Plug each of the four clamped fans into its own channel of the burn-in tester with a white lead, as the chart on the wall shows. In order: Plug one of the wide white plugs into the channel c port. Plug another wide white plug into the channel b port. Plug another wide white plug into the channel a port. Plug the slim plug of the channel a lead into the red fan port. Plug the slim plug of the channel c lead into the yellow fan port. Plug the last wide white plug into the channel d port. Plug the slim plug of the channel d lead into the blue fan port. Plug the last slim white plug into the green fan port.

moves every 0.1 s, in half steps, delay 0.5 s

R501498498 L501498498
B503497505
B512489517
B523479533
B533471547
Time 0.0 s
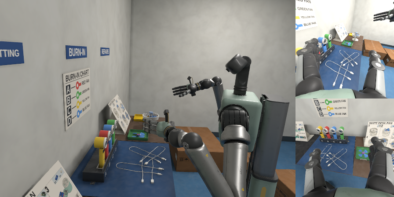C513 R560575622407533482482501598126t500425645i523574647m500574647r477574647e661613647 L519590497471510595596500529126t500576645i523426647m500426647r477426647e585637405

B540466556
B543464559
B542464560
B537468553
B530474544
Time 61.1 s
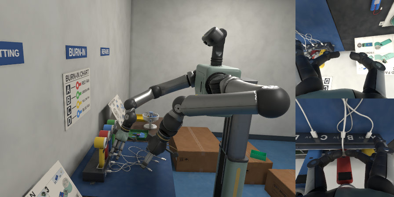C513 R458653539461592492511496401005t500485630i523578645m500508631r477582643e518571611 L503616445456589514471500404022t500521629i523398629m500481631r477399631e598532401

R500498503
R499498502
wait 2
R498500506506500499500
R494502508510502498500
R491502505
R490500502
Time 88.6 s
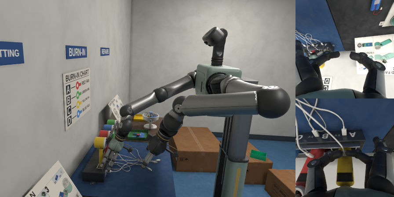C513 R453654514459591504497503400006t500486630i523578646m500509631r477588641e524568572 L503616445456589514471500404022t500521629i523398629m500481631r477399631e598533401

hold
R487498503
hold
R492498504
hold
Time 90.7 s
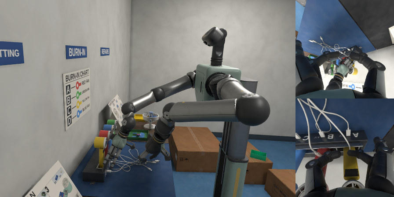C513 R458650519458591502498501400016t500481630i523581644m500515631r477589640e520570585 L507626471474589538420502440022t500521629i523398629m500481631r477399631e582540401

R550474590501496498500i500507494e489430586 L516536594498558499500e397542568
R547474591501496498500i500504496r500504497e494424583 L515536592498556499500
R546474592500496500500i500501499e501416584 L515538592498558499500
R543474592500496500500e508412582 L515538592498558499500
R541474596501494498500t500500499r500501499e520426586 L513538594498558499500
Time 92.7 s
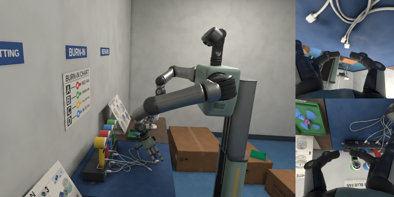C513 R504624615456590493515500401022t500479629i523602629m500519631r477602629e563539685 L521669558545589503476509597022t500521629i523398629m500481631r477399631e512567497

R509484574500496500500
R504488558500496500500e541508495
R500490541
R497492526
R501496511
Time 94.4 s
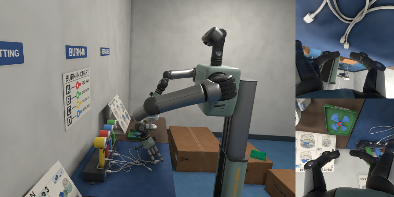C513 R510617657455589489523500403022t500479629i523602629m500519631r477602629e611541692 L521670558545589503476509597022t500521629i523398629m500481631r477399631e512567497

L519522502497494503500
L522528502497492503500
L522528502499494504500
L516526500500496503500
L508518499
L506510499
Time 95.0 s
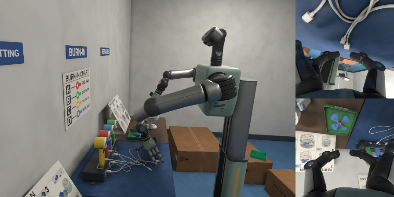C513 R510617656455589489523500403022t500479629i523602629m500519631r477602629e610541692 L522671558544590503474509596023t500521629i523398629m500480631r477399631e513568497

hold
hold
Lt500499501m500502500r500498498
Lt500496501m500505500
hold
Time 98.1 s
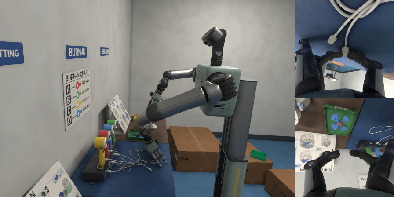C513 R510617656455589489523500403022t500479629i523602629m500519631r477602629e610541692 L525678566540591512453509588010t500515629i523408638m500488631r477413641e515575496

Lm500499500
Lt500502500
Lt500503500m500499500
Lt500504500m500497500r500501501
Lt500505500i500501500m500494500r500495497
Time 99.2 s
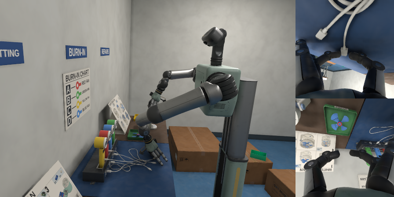C513 R510616656455589489523500403022t500479629i523602629m500519631r477602629e610541692 L523679571538591517442509581019t500520628i523404635m500482630r477410639e517577497

L501500498r500494494
Lt500500501i500501501r500496496
Lr500497497
hold
L501496496
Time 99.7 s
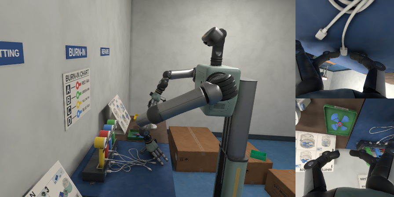C513 R510616656455589489523500403022t500479629i523602629m500519631r477602629e610541692 L523679571538591518442509581023t500521628i523396628m500481630r477403634e517577497

L498490493
L492482491501500498500
L487476487
L484476484503500497500
L483476483503498497500
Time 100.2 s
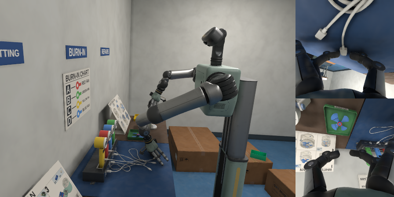C513 R510616657455589489523500403022t500479629i523602629m500519631r477602629e610541692 L523679571538591518442509581022t500521629i523397629m500481630r477398629e517577497

L486482486
L492488491500500497500
L497494495
hold
hold
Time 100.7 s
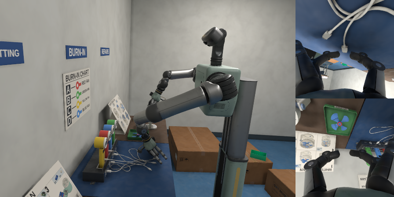C513 R510616656455589489523500403022t500479629i523602629m500519631r477602629e610541692 L520674568539590519441509581023t500521629i523397629m500481630r477398629e515575493

hold
hold
L505504497502496501500
L508512496502492501500
L511518496501490498500
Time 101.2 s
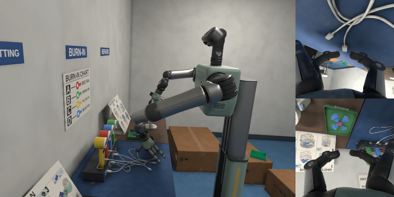C513 R510616657455589489523500403022t500479629i523602629m500519631r477602629e610541692 L518672567541589519441510580023t500521629i523397629m500481630r477398629e514573492

L511522496501490498500
L510522498500492500500
L506518499
L503512500
L503506500
hold
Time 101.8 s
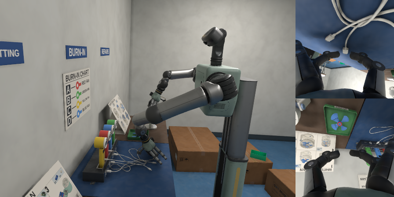C513 R510616656455589489523500403022t500479629i523602629m500519631r477602629e610541692 L519675566540589522437509577023t500521629i523397629m500481630r477398629e515575490

hold
hold
L503502497t500497500m500503500
Lt500496500m500505500
Lt500496500
Lt500496500m500505500
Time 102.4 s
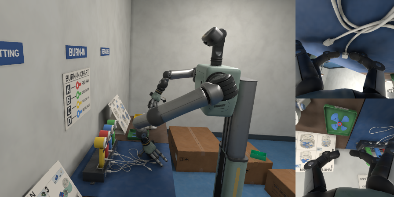C513 R510616656455589489523500403022t500479629i523602629m500519631r477602629e610541692 L520679567539589523435509575022t500521629i523397629m500481630r477398629e517578490

Lm500505500
Lt500497500m500505500
Lt500497500m500505500
Lt500500499m500502499
Lt500498498i500503502m500506496r500504503
Lt500497498i500506505r500506505
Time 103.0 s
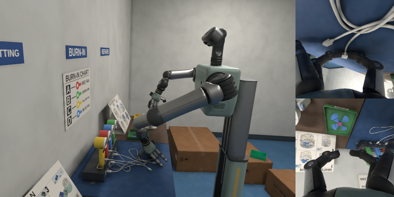C513 R510616657455589489523500403022t500479629i523602629m500519631r477602629e610541692 L520679567539589523435509575012t500517628i523397629m500486630r477398629e517578490

Lt500495498i500506505m500508496r500506505
Lt500494498i500506505m500509496r500506505
L503502497i500506505m500510495r500506505
Lt500493497i500506505m500511494r500507505
Li500506505r500507504
Li500508506r500507504
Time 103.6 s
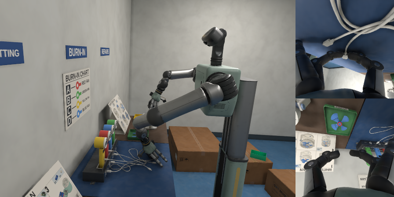C513 R510616656455589489523500403022t500479629i523602629m500519631r477602629e610541692 L520679567539589523435509575010t500516628i523400632m500489631r477401632e517578490

Li500508506r500507504
L503500497r500507504
L501498498r500507504
L503496500
L502496501
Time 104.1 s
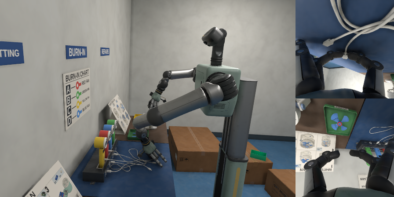C513 R510616656455589489523500403022t500479629i523602629m500519631r477602629e610541692 L520679567539589523435509575010t500516629i523403634m500489631r477410639e517578490

hold
hold
hold
L501494498502498501500t500490494m500515490
L500488503t500488493m500518488
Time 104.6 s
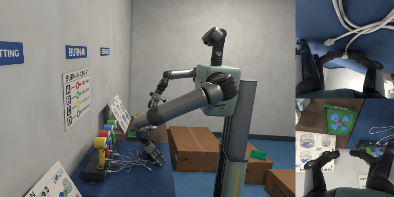C513 R510616656455589489523500403022t500479629i523602629m500519631r477602629e610541692 L520678566539589522435510575009t500516629i523406636m500489631r477420644e516578490

L497480510502492501500t500489494m500516490r500501500
L492472516502484501500t500492496i500502501m500511494
L482466524502472501500t500494497m500509495r500501500
L475464531500460500500r500501500
L468466533500444500500i500503502
L461472532500434503500i500504502
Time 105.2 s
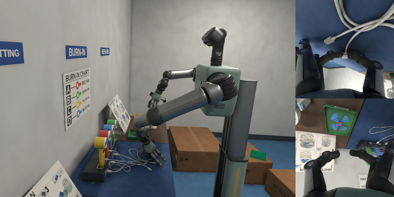C513 R510616656455589489523500403022t500479629i523602629m500519631r477602629e610541692 L520677567539589523434510575009t500516629i523409639m500489631r477421645e516577490

L456480528500428503500
L454486527500426503500t500493496m500511494r500499500
L453490523499424502500t500494496i500503501m500509495
L452492520499426502500t500493496i500504502m500511494
L451496519500426503500t500491495i500504502m500513493
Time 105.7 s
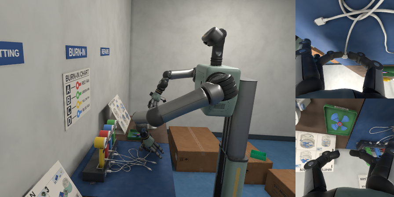C513 R510616657455589489523500403022t500479629i523602629m500519631r477602629e610541692 L514669575529589534414509550009t500516629i523412640m500489631r477423645e516577485

L449498518500426503500t500490494i500504502m500515491
L445500517499424502500t500489494m500516490
L445504517499426502500t500488493m500518489
L443506515499426502500t500488492m500519488
L440508516499426502500i500501500
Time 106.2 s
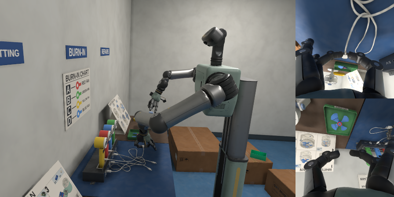C513 R510616656455589489523500403022t500479629i523602629m500519631r477602629e610541692 L499665582499590543402507482009t500516629i523418643m500489631r477422645e520584481

L436512515499430502500
L436514512497436500500
L443514510497450500500
L452512507499462502500
L466508503499476502500
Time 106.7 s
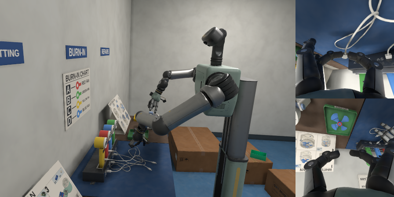C513 R510616656455589489523500403022t500479629i523602629m500519631r477602629e610541692 L483666587471590531437506422009t500516630i523422645m500489631r477422645e524590491

L479506501499486502500
L490502500t500489493m500517490r500501500
Lt500492495i500501500m500511493
Lt500494496m500509495
hold
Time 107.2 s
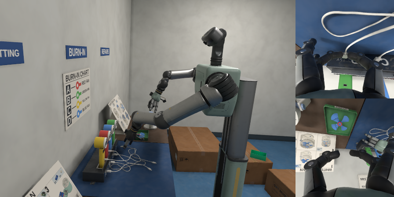C513 R510617657455589489523500403022t500479629i523602629m500519631r477602629e610541692 L467671590460591510487505401009t500516630i523423645m500489631r477422645e527589512

Li500499500
hold
hold
L498498496501498506500
L497500495502496510500
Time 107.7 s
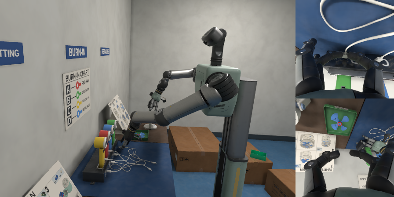C513 R510616656455589489523500403022t500479629i523602629m500519631r477602629e610541692 L464672590459591507493504400009t500516630i523423645m500489631r477423645e528587516

L499500494502496510500
L499500494502498507500
L495500496
L491500498
L490498500
L492498501
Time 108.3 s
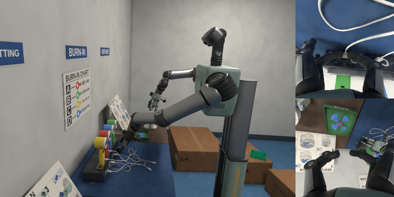C513 R510616657455589489523500403022t500479629i523602629m500519631r477602629e610541692 L463672590455589507494505400009t500516629i523422645m500489631r477423645e528588515

L494498498t500493496m500511494r500499500
L495498496t500492495m500513492
Lt500490494m500515491
Lt500489494m500516490
Lt500488493m500518488
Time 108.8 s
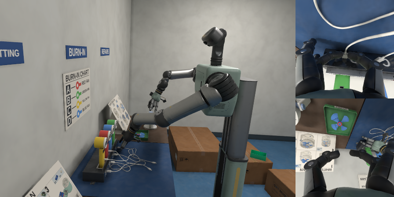C513 R510616657455589489523500403022t500479629i523602629m500519631r477602629e610541692 L461673590453588507495505400009t500516629i523422645m500489631r477423645e528588515

Lm500519488
hold
hold
L495498496t500484490m500524483
L494498495t500484489m500525481
L493498496
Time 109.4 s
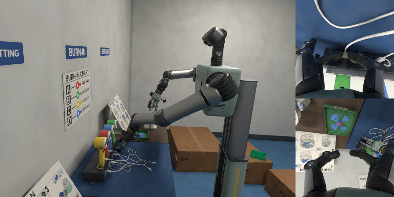C513 R510616656455589489523500403022t500479629i523602629m500519631r477602629e610541692 L461673590453588507495505400009t500516629i523422645m500488631r477422645e528588515

L493498496
L491496495
L488498495
L485498496
L483496496499498502500
L480496496
L484498497
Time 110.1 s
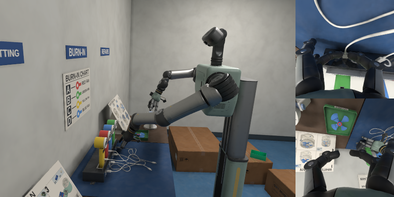C513 R510616656455589489523500403022t500479629i523602629m500519631r477602629e610541692 L460673590453588507494505400009t500516629i523422645m500488631r477422645e528588516

L483498496
L480498496
hold
hold
hold
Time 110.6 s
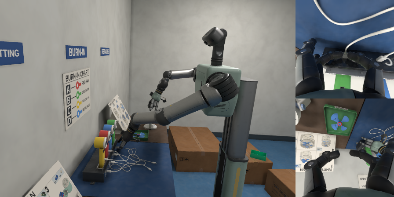C513 R510616656455589489523500403022t500479629i523602629m500519631r477602629e610540692 L459673590453588506495504400009t500516629i523422645m500488631r477422645e528587518

L488498495t500491495m500514492
L494498495t500499500m500501500
L498500496t500501500m500500501
L504500495m500499500
L511496493501504498500t500502500m500498500
L520490491501510498500
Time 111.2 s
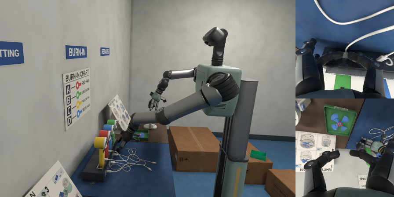C513 R510616656455589489523500403022t500479629i523602629m500519631r477602629e610540692 L459673590453588506495504400010t500516629i523422645m500489630r477422645e528586518

L533484488500522500500t500504500m500496500e485504452
L542478483500534500500t500502500i500490495m500495500r500490495
L550476477501548498500t500501500i500486492m500496500r500486492
L557476472501562498500i500484490m500498500r500483489
L557478469500572497500t500499500i500487491r500487491
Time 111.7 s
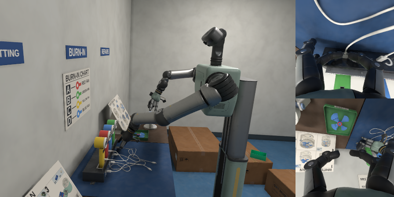C513 R510617657455589489523500403022t500479629i523602629m500519631r477602629e610541692 L459673590453588507494505400012t500517629i523422645m500488631r477422645e528587516

L555480468500578497500i500490493r500489492
L552484468500580497500i500493495
L551486467500582497500i500495496r500495496
L548488467500582497500i500496497
L545490467500584497500
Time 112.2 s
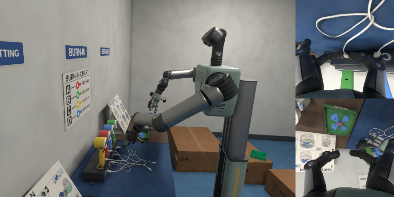C513 R510616656455589489523500403022t500479629i523602629m500519631r477602629e610541692 L471667586459588525458505410019t500520629i523410639m500483631r477410638e523588494

L542492467498582496500
L541492469498582496500
L540494471500582497500
L541496469498582499500
L538498469498580499500
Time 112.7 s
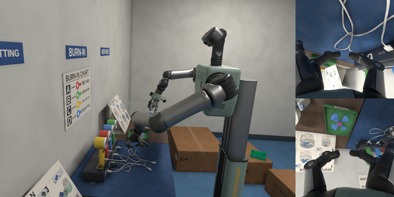C513 R510616656455589489523500403022t500479629i523602629m500519631r477602629e610541692 L485663578487589545407506463018t500519629i523399630m500483631r477398630e519580477

L538500472498580499500
L538500472498580499500e484458580
L537502474497580500500
L536506472497582500500
L537508474497580500500
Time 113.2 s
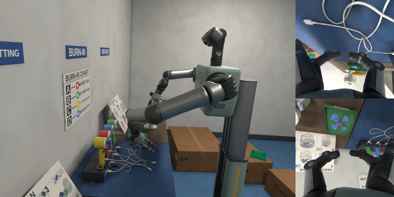C513 R510616657455589489523500403022t500479629i523602629m500519631r477602629e610541692 L497662569523589539408507538018t500519629i523397629m500483631r477398629e513570480

L533512475499576502500
L533518475499574502500
L528518479499562502500
L523518485499548502500
L517516488500532500500
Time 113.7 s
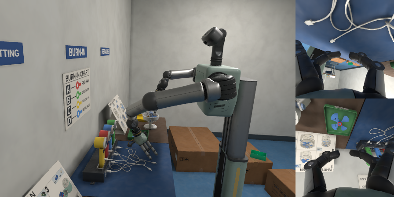C513 R510616657455589489523500403022t500479629i523602629m500519631r477602629e610540692 L508664562543590510460509591018t500519629i523397629m500483631r477398629e510560499

L510512490500520500500
L505506494
hold
hold
hold
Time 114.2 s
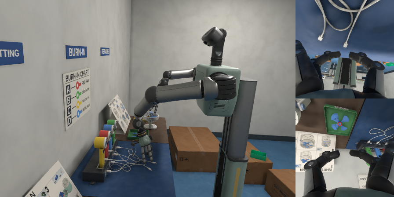C513 R510616657455589489523500403022t500479629i523602629m500519631r477602629e610540692 L515668556540590483520510598018t500519629i523397629m500483631r477398629e514557516

hold
L506506499
L506516499
L508526499
L510532498e515536507
L508530496e513536506
L505524497e513524506
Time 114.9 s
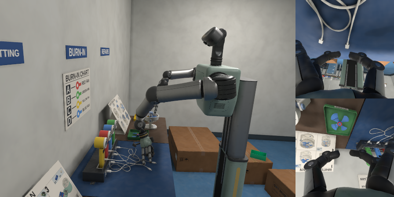C513 R510616656455589489523500403022t500479629i523602629m500519631r477602629e610540692 L516670555538590479528510595018t500519629i523397629m500483631r477398629e514557518

L504516498
L504508498
hold
Lt500502502
Lt500502503
